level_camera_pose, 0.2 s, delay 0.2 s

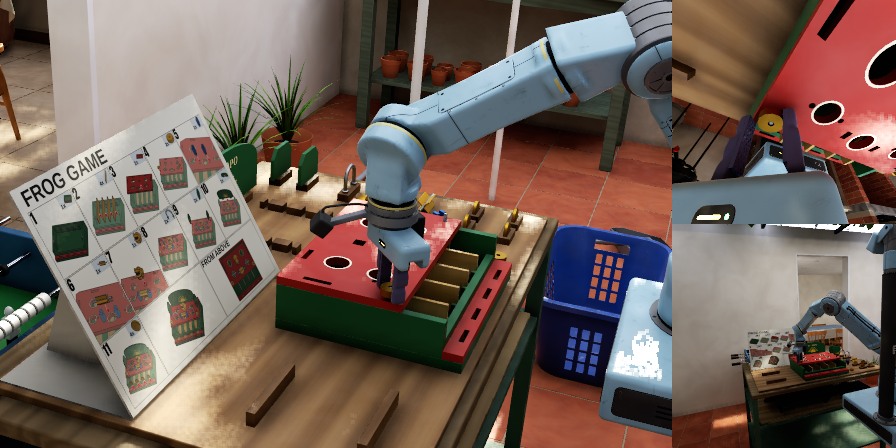R 98 619 1170, -1 100 1, -38 -1 92, 34. Camera 730, 2 42 91, 100 -5 0
R524655542499600501462499592034

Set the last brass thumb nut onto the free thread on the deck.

R528642548499600500455499590039
